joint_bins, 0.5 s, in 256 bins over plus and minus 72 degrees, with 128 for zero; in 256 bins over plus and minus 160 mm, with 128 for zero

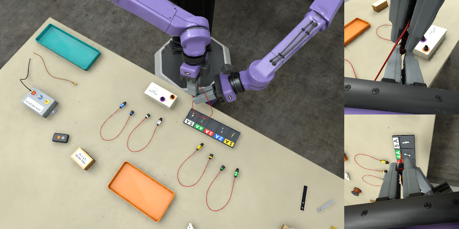R joints 123 18 57 98 -60 -72 32, 546 -45 150, 34 -3 -94, -83 46 -31, 11. L joints 94 34 65 89 8 -30 68, 560 -34 113, 14 -92 -38, -94 0 -34, 9. Torso joints 703. Camera 931 -85 955, -35 -4 -93, 4 100 -6

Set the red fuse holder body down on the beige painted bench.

140 118 113 128 139 144 217 19 128 128 128 128 128 128 128 0 128
